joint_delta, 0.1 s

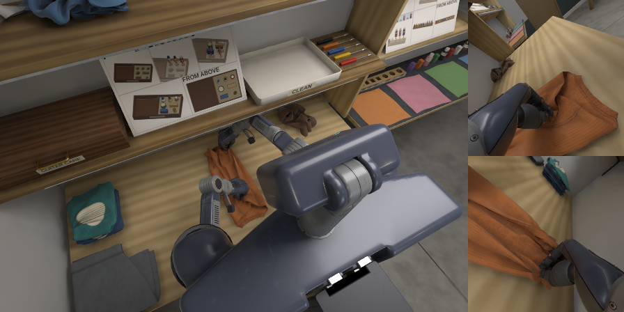R joints 2 57 -27 20 62 -64 -93, 638 -73 28, 12 -1 -99, 12 99 0, 0, tips 13 40 125, 21 51 126, 3 50 126, -13 47 121, -27 49 109. L joints 16 8 -41 93 38 -80 -62, 362 -12 37, 0 0 -100, -6 100 0, 0, tips 11 -48 122, 21 -46 124, 1 -52 127, -12 -47 122, -28 -49 109. Torso joints 677. Base. Camera -43 194 1063, 50 -22 -84, -43 -90 -1

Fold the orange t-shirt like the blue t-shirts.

R500499500503499500502500t507538479i497477488m502488493r500500500l500501500 L502500501500501497497500t508469482i497519490m504513492r500499500l500500500 B500500500
